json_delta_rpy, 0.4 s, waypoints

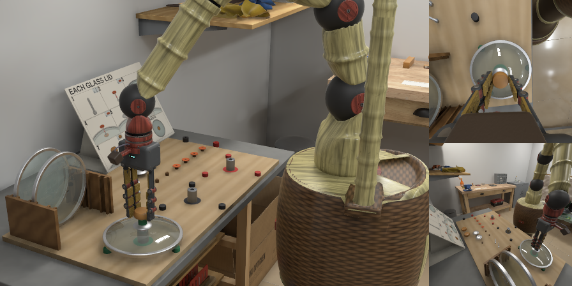R 493 254 104, 0 0 -100, -97 26 0, 40. Base. Camera -52 1391 772, 28 -89 -37, -95 -30 1

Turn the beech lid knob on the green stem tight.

{"arm": {"position": {"x": -0.4, "y": -0.4, "z": 0.2}, "rotation": {"roll": -0.1, "pitch": 0.1, "yaw": 0.1}, "grip": 0.39}, "base": {"forward": 0.0, "left": -0.1, "turn_left": 0.0}}
